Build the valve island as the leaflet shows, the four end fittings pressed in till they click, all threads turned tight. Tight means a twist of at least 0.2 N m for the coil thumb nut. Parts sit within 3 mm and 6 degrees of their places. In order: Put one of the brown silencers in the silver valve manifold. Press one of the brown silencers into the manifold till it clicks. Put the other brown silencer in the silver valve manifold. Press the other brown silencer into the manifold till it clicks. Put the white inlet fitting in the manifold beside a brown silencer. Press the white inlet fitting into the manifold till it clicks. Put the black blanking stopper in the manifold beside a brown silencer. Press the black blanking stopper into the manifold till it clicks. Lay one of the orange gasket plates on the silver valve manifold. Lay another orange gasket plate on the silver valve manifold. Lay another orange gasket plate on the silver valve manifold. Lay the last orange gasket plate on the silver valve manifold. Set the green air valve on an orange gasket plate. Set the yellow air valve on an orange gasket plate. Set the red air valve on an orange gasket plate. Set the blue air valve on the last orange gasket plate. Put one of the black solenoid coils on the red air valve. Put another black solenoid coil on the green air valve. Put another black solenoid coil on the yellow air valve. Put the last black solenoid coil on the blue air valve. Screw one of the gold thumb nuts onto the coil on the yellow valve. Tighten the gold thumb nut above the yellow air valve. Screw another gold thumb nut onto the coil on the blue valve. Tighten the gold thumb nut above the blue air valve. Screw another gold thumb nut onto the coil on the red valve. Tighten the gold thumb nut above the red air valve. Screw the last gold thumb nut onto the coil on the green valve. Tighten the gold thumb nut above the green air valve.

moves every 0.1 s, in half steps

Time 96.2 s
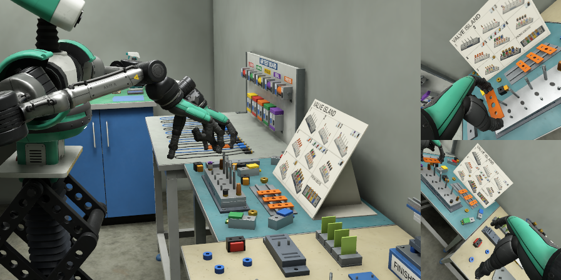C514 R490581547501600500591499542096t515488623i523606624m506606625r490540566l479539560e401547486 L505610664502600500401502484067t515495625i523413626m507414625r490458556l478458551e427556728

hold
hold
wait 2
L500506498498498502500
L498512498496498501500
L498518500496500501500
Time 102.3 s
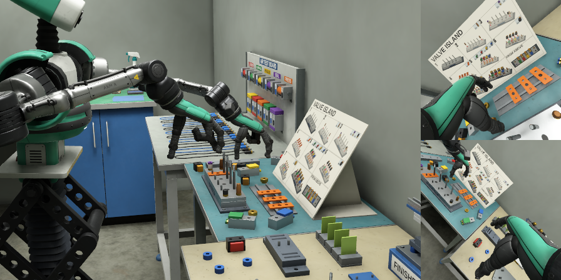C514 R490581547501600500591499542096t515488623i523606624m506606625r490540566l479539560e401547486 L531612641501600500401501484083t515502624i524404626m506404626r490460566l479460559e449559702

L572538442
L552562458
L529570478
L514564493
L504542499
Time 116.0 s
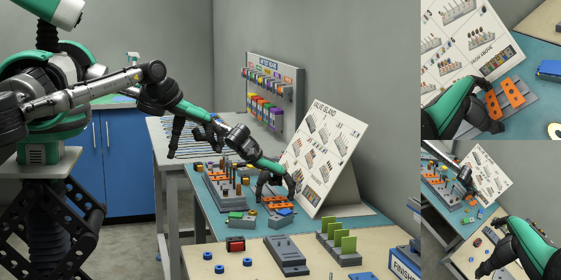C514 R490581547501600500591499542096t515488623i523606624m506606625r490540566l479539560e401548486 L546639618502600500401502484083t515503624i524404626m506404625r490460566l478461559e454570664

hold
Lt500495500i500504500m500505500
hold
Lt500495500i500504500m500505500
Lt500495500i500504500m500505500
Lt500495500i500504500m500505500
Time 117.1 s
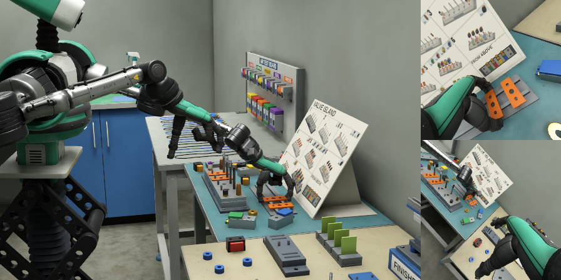C514 R490581547501600500591499542096t515488623i523606624m506606625r490540566l479539560e401548486 L546639618502600500401502484068t515495624i524411625m506412625r490460565l479461559e454570664

L500488500r500500497
L500470500t501480499i500510500m500511499r500500497l501500498e507480514
L500448500l500500498
L498436500r500500497l500500498
L496428501i499510500r500500497l500500498
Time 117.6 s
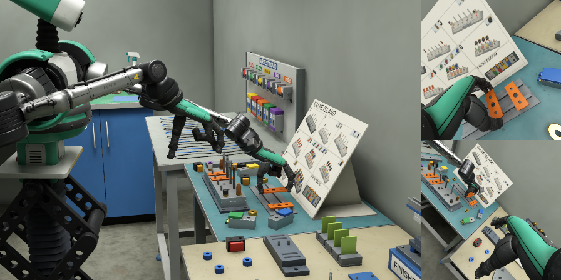C514 R490581547501600500591499542096t515488623i523606624m506606625r490540566l479539560e401548486 L546631618503600500401503484067t515494624i524412625m507412625r490460561l479460555e455566668

L491424504
L479426512502500502500r500499498l500499498
L461430518503500503500
L442442531504500501500e496472577
L424458541506500501500r499499499l500499499
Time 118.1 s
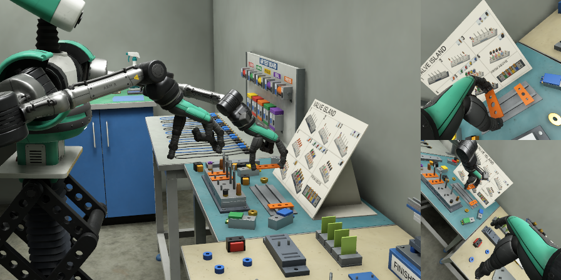C514 R490581547501600500591499542096t515488623i523606624m506606625r490540566l479539560e401548486 L541614620502600501401502484067t515494624i524412625m507412625r490460558l479460552e456559681

L410472548507500504500
L403480551507500504500
L406484549507500504500t500480499r500499499l500499499
L410488546507500504500e471490567
L429498536507500504500e477490548
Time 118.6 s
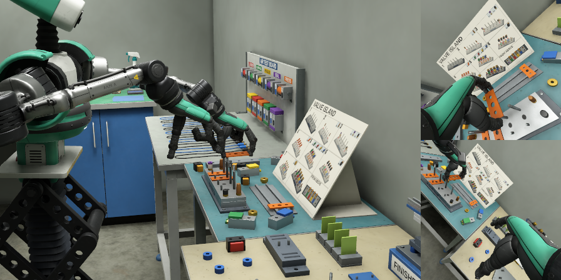C514 R490581547501600500591499542096t515488623i523606624m506606625r490540566l479539560e401548486 L516607634502600508401503484067t515494624i524412625m507412625r490458556l478458551e450556702

L454512525r500498499
L475516511
L491510504
L498504502502500502500
hold
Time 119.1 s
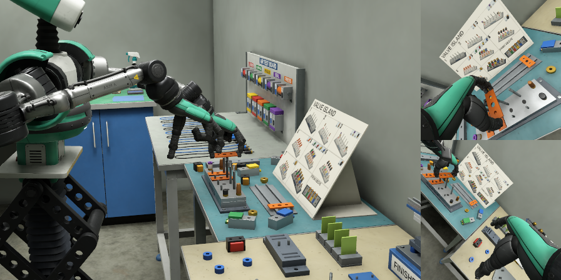C514 R490581547501600500591499542096t515488623i523606624m506606625r490540566l479539560e401548486 L510609637501600510401502484067t514494624i524412625m507412625r490457556l478458551e447556706

hold
hold
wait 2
L498506500496500499500
L496512499494500501500
L496516499
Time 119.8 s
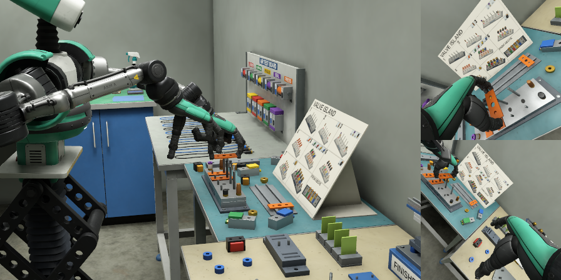C514 R490581547501600500591499542096t515488623i523606624m506606625r490540566l479539560e401548486 L509611637500600508401501484067t514494624i524412625m507412625r490457556l478458551e447557707

L498516500
L500518500
L500518500
L498516500501500494500t502480499
L498514500500500490500
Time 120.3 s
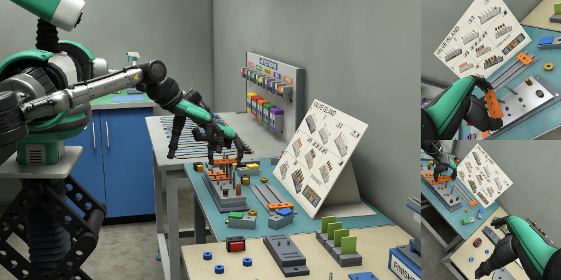C514 R490581547501600500591499542096t515488623i523606624m506606625r490540566l479539560e401548486 L509615637501600508401502484067t514494624i524412625m507412625r490457556l478458551e446559707

L496514499501502488500
L497514497501502488500
L497516497
L498520498
L500520500499500504500
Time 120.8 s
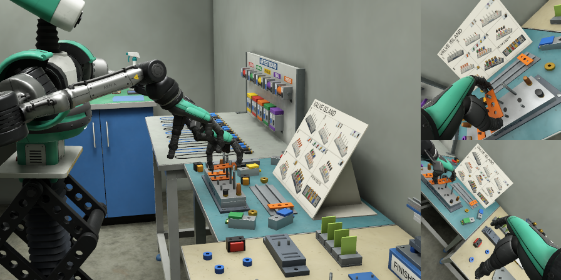C514 R490581547501600500591499542096t515488623i523606624m506606625r490540566l479539560e401548486 L509618637509599508402510484067t515494625i524412625m506412625r490457556l478458551e445562708

L502516500498500510500
L502512500499500512500
L502514500499500512500
L502522500
L500530500e501506494
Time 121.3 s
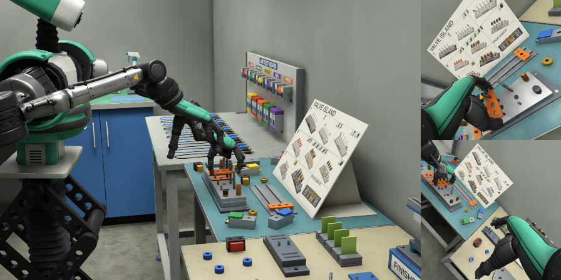C514 R490581547501600500591499542096t515488623i523606624m506606625r490540566l479539560e401548486 L509624637500600507401501484067t515494625i524412625m506412625r490457556l478458551e446563706

L500530500
L500522500500500500500
L498520500
L500518500
L500518500
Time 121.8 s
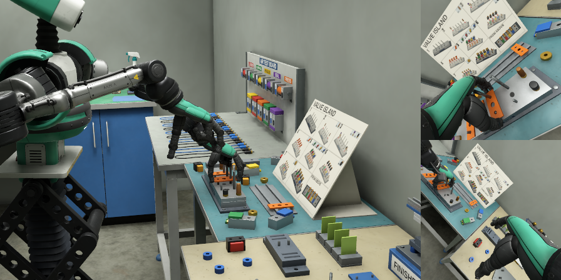C514 R490581547501600500591499542096t515488623i523606624m506606625r490540566l479539560e401547486 L509630637500600507401501484067t515494625i524412625m506412625r490457556l478458551e446565705

L500516500
hold
hold
L500500500
hold
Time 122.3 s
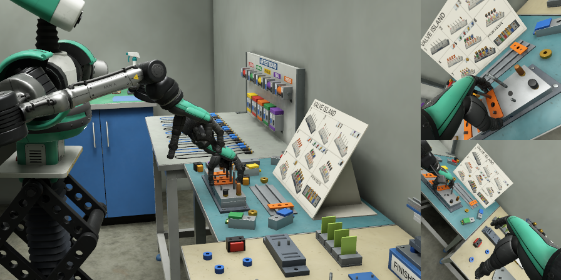C514 R490581547501600500591499542096t515488623i523606624m506606625r490540566l479539560e401547486 L509632637500600507401501484067t515494625i524412625m506412625r490457556l478458551e446566705

hold
Rt500505501i500492501m500494500 Lt500490500i500505500m500505500
Rt500510501m500490500 Lt499500500i500501500m500501500
Rt500508501i501493501m500495500 Lt500501500i500499500m500499500
Rt500505500i501497500m500495500 Lt500501500i500498500m500498500
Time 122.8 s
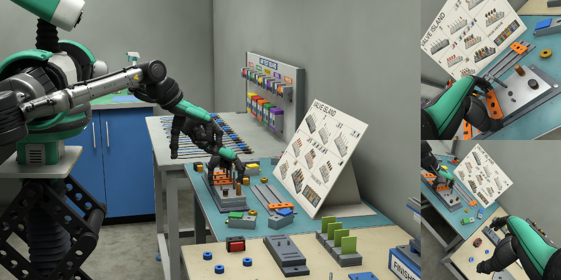C514 R490581547501600500591499542087t515496624i523598625m506598625r490540566l479539560e401547486 L509632637500600507401501484070t515496624i524411625m507412625r490457556l478458551e446566705

Rt500509501i500495500m500496500r500500499l500500499 Lt500501500i500497500m500498500
Rt500501500i500499500m500498500r500501500 Lt500502500i500497500m500497500
Rm500499500r500501500 Lt501506500i500494500m500494500r500502504l501502502
Rr500500501 Li500496500r500501503l500501502
Lr500502507l500501504
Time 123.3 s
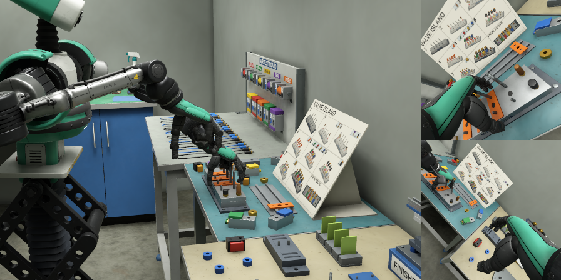C514 R490581547501600500591499542082t515498624i524596626m506596625r490540566l479539559e401547486 L509632637500600507401501484082t515502624i524405625m507405625r490458559l478459553e446566705

Rl500500501 Lt500501500r500500504l500501503
R507504508500502500500 Lr500500504l501503504
R518514520r500500499 L500498500r500500502l501502503
R537526537500504500500 Lr500500502l501500504
R554536553500506500500 Lr500500502
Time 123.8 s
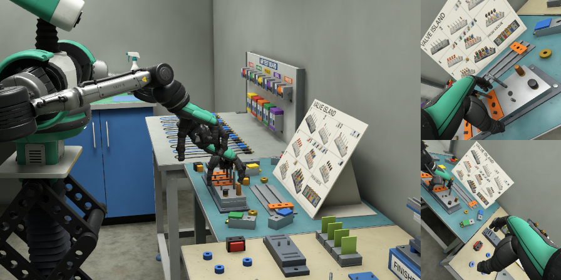C514 R493584550501600500591500541082t515498624i524596626m506596625r490540566l479539560e406545487 L509632637500600507401501484083t515503624i524405625m507404625r490459564l479461558e446566705

R564544565500508500500 Lr500501501
R569548570500508498500e596458537 Lr500501501
R570550572500508498500 L500486500r500501501
R571548570501510496500 L498466500
R570550572500510498500 L498442502e502472511
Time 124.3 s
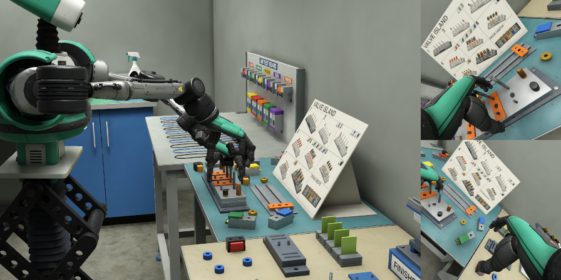C514 R512597569500600500594500533082t515498624i524596626m506596625r490540566l479539560e430536496 L509628637500600507401501484083t515503624i524405625m507404625r490460566l479461560e446565705

R570550572500510498500 L494430507e501464516
R572550573500508498500 L486424526500506500500
R570552572501508496500 L469430557498512502500
R570550572501508496500 L458436581498518502500
R570548574501510496500e569520590 L450440591496520501500
